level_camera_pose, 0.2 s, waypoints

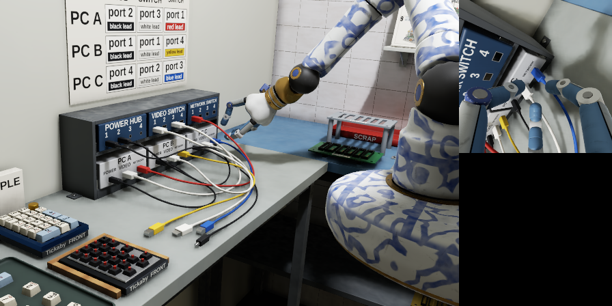R 21 304 1212, -67 64 37, 58 77 -27, 32, tips 0 -24 147, 20 12 147, -20 12 147. Base. Camera 383, 2 29 96, 100 -6 0
R505576553433564537558577473032t500500500i500500500m500500500 B500500500

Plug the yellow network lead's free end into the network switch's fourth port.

R507567547428565525567575497036t500498500i502501500m498501500
